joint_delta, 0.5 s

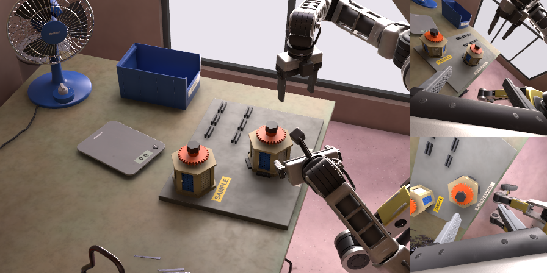R joints 94 59 -73 122 -77 106 138, 351 -228 958, 0 0 -100, -95 -30 0, 80. L joints 48 39 -28 110 -74 81 -22, 407 69 987, -4 -87 -50, -98 -7 21, 110. Torso joints 311. Base. Camera 774 1216 2006, -10 -77 -63, -99 13 -1

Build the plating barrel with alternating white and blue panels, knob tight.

done
